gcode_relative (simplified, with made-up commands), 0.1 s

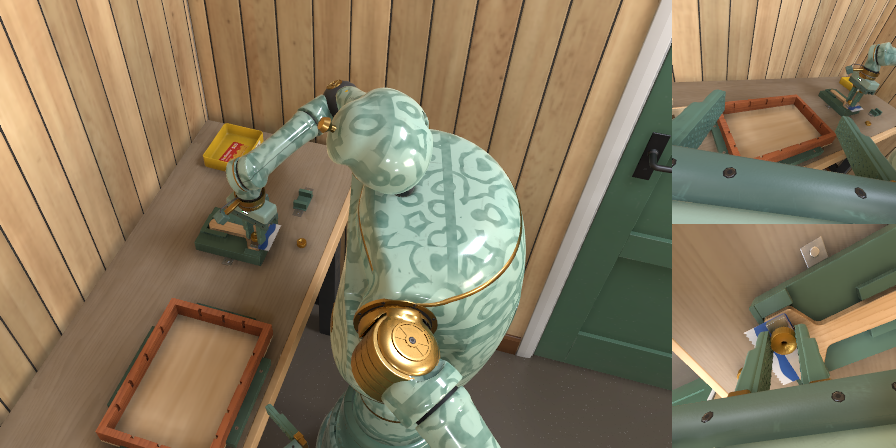R 350 -288 918, 0 0 -100, 88 -47 0, 23. L 272 298 1129, 67 -72 -15, -73 -68 3, 110. Base. Camera 102 727 2138, 4 -66 -75, -100 -6 1

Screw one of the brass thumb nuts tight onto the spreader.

T1 G91 G1 X0.1 Y0.0 Z-0.4 A0.0 B0.0 C-5.6 S0.0
